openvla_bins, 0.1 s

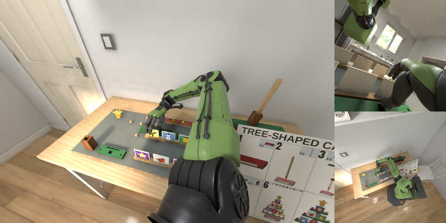R -71 102 588, -26 96 9, -52 -6 -85, 62, tips 15 9 124, 24 85 126, 6 85 126, -10 40 66. Base. Head -60 39. Camera 511, 0 -78 -63

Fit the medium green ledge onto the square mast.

128 131 130 129 128 129 164 128 128 128 128 128 128 128 128 128 128 128 128 128 128 128 128 128
